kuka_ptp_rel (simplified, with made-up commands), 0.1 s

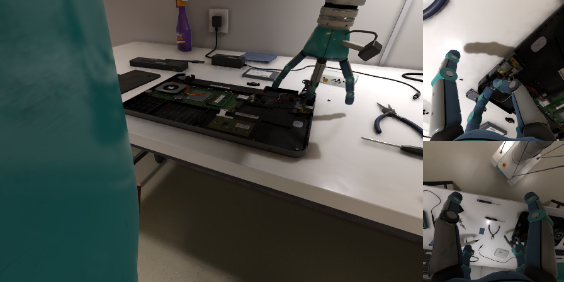R joints 118 27 -74 78 115 -97 -12, 418 22 316, 0 0 -100, 0 100 0, 126, tips 0 -73 123, 72 0 123, 0 72 123, -72 0 123. L joints 61 56 -55 82 -104 91 -110, 526 351 33, -3 5 -100, -82 -57 -1, 4, tips 0 8 123, 75 0 122, 0 -9 123, -75 0 122. Torso joints 364. Camera 122 76 211, 41 71 -57, 87 -50 0

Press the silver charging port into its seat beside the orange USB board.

L: PTP_REL {A1 0.01, A2 -0.04, A3 -0.03, A4 -0.05, A5 -0.02, A6 -0.03, A7 0.00}
L: GRIP(0.0)
